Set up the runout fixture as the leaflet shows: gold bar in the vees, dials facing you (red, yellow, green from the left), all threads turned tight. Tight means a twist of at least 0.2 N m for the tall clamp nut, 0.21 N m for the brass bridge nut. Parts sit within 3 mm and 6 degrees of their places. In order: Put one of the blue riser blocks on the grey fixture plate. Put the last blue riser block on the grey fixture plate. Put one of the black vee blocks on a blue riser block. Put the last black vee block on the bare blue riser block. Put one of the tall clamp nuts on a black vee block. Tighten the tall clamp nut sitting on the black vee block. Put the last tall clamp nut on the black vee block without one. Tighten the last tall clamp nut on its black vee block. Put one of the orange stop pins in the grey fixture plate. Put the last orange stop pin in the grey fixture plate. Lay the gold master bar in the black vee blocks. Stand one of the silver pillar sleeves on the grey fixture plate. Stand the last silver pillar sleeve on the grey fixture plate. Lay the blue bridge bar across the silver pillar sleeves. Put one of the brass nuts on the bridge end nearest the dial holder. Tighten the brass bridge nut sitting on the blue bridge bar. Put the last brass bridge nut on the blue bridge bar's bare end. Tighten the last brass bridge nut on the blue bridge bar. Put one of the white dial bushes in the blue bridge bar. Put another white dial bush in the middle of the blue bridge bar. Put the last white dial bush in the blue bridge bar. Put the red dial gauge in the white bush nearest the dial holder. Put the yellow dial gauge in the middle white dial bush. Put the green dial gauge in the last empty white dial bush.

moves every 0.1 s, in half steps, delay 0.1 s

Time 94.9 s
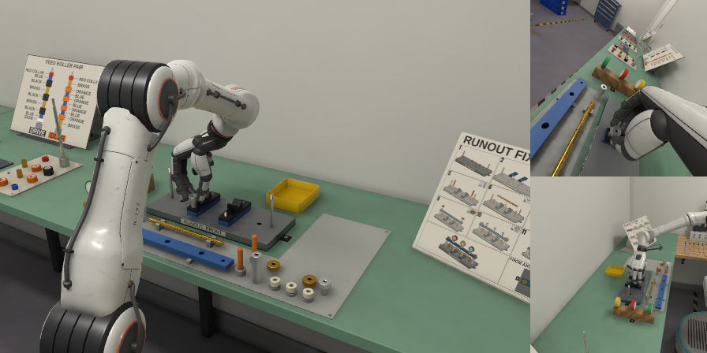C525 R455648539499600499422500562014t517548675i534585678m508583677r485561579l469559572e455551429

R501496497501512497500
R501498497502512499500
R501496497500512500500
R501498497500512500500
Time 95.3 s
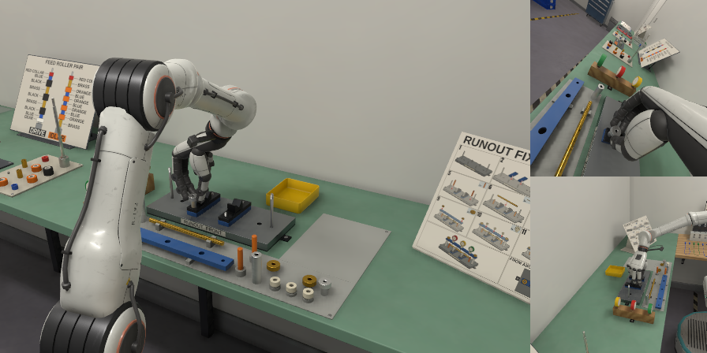C525 R456648539499600499426500567014t517548675i534585678m508583677r485561579l469559572e454550427

R501498497502496499500
Rt515535486i496481493
hold
hold
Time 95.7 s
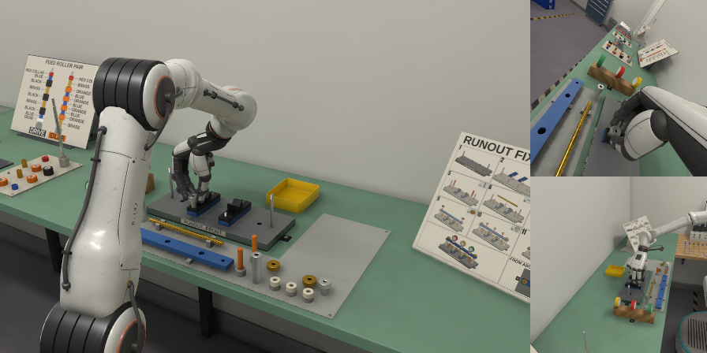C525 R456648539499600500426499567015t518548676i534586678m508583677r485561579l469559572e454550427

hold
Rt509521493i497488496m500491496
Rt502504499i500498499m500498499
Rt500499500i500501500m500501500
Rt500499500i500501500m500501500
R501498497500502500500t501499500i500502500m500502500
Rt501498500i500502500m500502500
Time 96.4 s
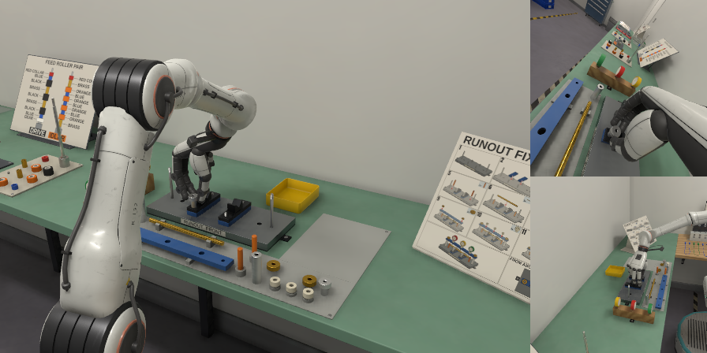C525 R456648539499600500426500568019t517546676i534588678m508585678r485561579l469559572e454550427

Rt502494500i500506500m500507500r500499502l501498503
Rt503495500i500504500m500509500r500499505l500499505
Ri500502500m501508501r501496507l501497505
Rt501500501m501502501r500498508l501498507
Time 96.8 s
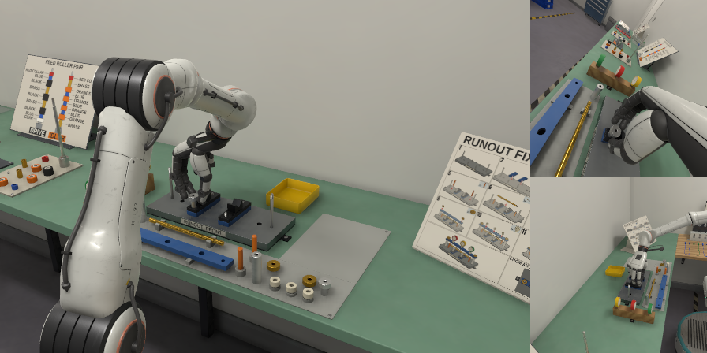C525 R456648539499600500427500568031t520540676i534593678m508593677r485559583l469558576e454550427

R500488496t501499501i499501500r500500505l500500504
R507466491500502500500m500499500r500500506l500501504
R520452476500510500500r500500503l501500502
R546460450500522500500r500500503l501499503
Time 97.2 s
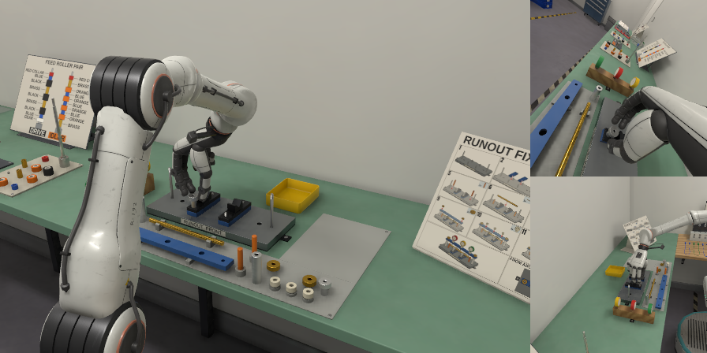C525 R457644538499600500428500569033t521540677i533594678m509594678r486557592l469557582e454549426

R567478428500530500500r500500501
R578488417500532500500
R576496418498532501500
R576500418498534501500
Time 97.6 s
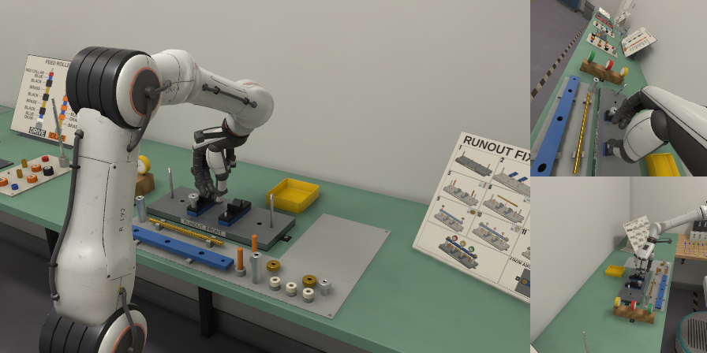C525 R472639523499600501445499584033t521540677i533594678m509594678r486557593l469556584e452543411

R577500420497534499500
R579498419497534499500
R576498418497534499500
R578500417497534499500
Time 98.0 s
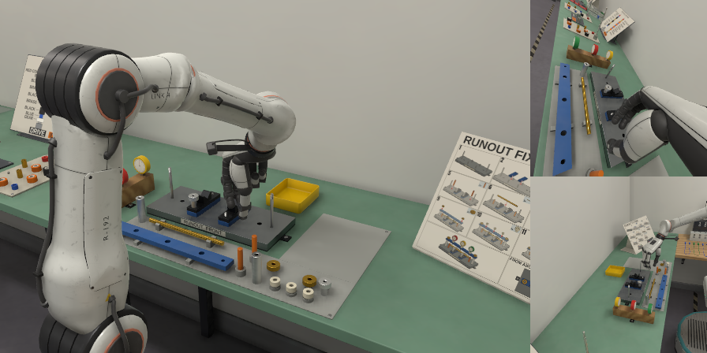C525 R486639508498600501466498594033t521540677i533594678m509594678r486557593l469556584e448540398

R579500419497532497500
R579500419495534498500
R576498418497534497500
R577500420497534499500
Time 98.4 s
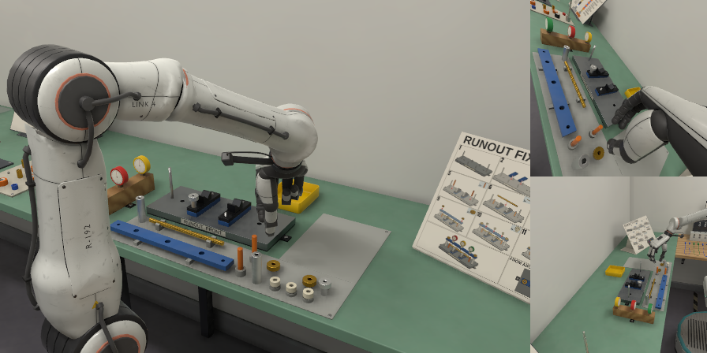C525 R504639490498600501492499600033t521540677i533594678m509594678r486557593l469556584e443539389

R577502420497534499500
R577506421497532497500
R572514424495532498500
R565528433496528500500
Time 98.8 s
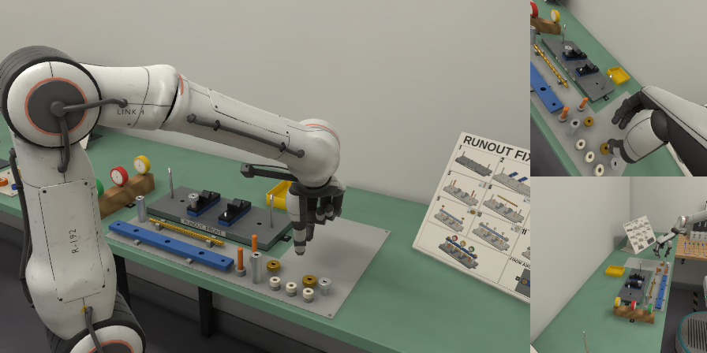C525 R523640470498600502521499598033t521540677i533594678m509594678r486557593l469556584e440539386

R552538448497522497500
R532542467497514497500
R513534486497506497500
R506520493
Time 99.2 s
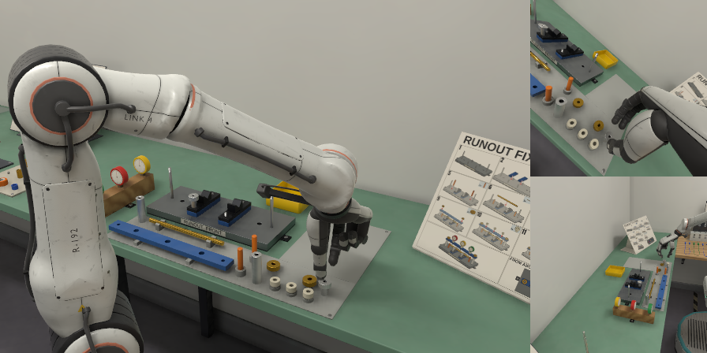C525 R532647461498600501534500594033t521539677i533594678m509594678r486557593l469556584e442539387

hold
hold
R498498501500500500500
R499504503
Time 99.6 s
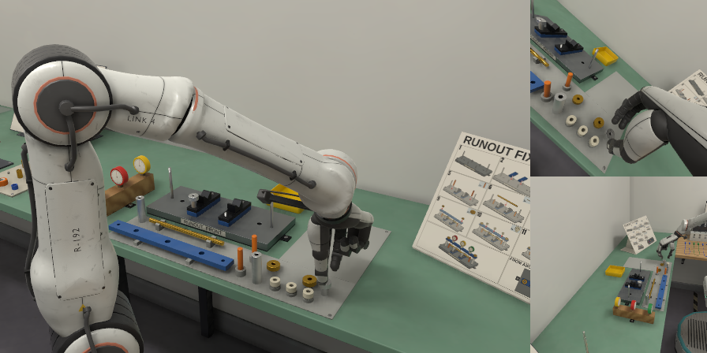C525 R532650460499600500535501594033t521539677i533594678m509594678r486557593l469556584e443539388

R500518504500498500500
R500530504
R499530503
R500524500
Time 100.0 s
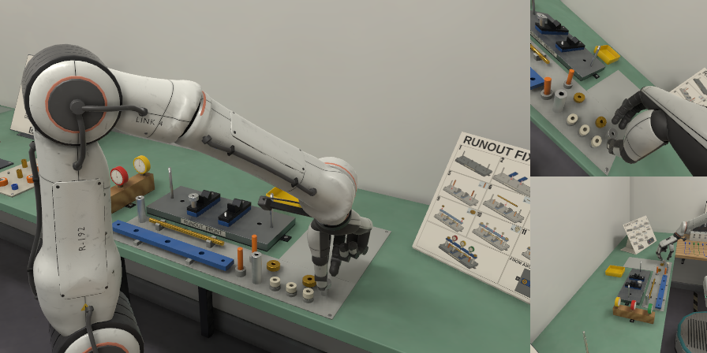C525 R532654461498600500534501594033t521539677i533594678m509594678r486557593l469556584e445539389

R500518500501500497500
R499512498
R497506499
hold
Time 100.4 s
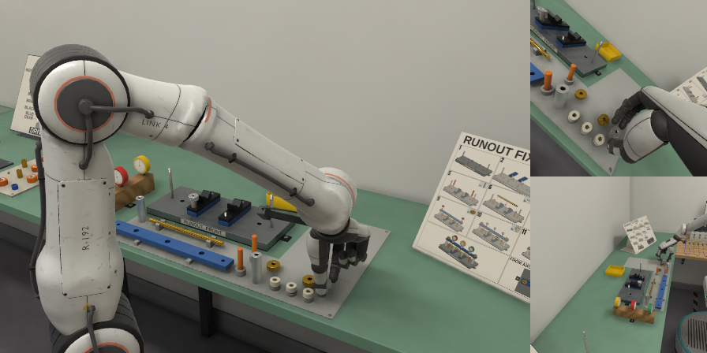C525 R532658461499600500534500594033t521539677i533594678m509594678r486557593l469556584e447539390

R500498500
Rt500505500i500496500m500495500
Rt500506500i500495500m500494500
Ri500495500m500494500
Rt500505500i500495500m500494500
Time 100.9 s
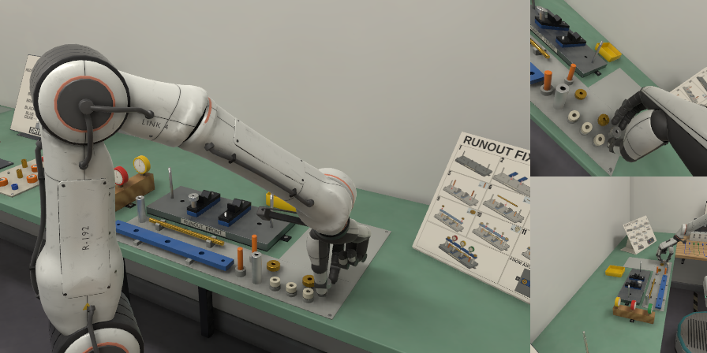C525 R532658461499600500534500594028t521542677i533592678m509591678r486557593l469556584e447539390

Rt500505500i500495500m500494500
Rt500500499i500495500m500499500
Rt500504499i500499500m500497499
Rt501511497i500497498m500495497r500500498l501500498
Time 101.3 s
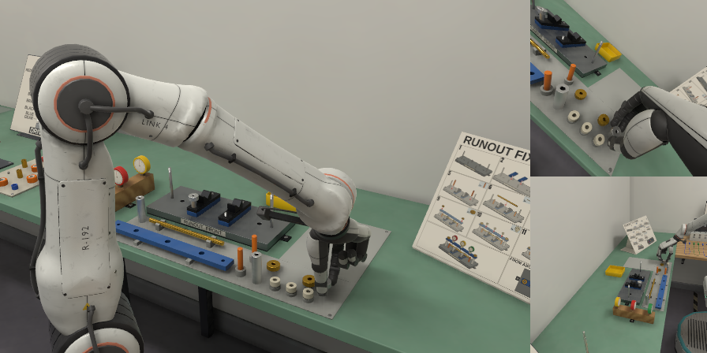C525 R532658461499600500534500594019t521545678i533586678m509585679r486557593l469556584e447539390

Rt501515496i499496498m500493497r500500496l501501496
Rt501513496r500500496
R500492500t500512497r500500496l501501496
R498474501r500500496l501501497
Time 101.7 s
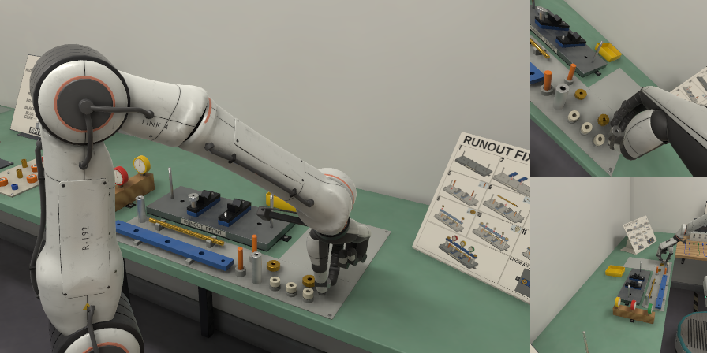C525 R532658461499600500534500594018t522547677i534586678m509585678r486557590l470557581e447539390

R491456508500506500500r500501496l501501497
R476448525500518500500r500501496l500501497
R466452538500528500500t500513496i499494498m499493497r500501496l500501497
R466464538500528500500t501515496m499492497r499501496l500501497
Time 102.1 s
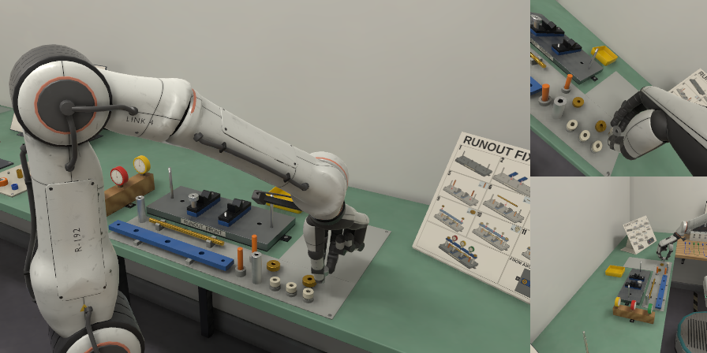C525 R530650464499600500540500591018t522547677i533586678m509585678r486558585l470558577e441539387

R468476537500526500500t501516495i499493498m499491496r499501497l500501497
R470482537500526500500r499501497
R471488534500524500500r500502498
R470490532503524501500l500500499
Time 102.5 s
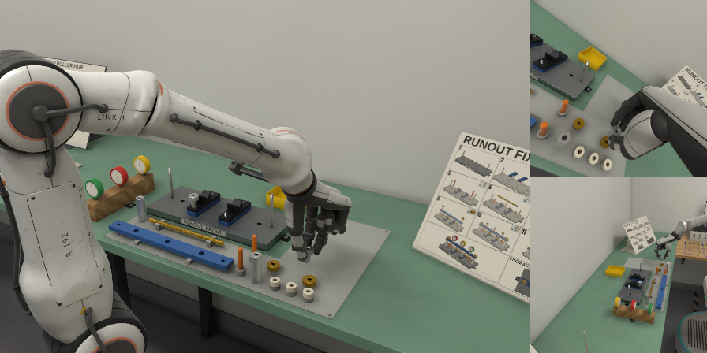C525 R523644472499600499559501581017t522547677i534586678m509585678r486559581l469559573e435539382

R471492534501524502500
R471494534500524500500
R471496534500524500500
R467498536500526500500
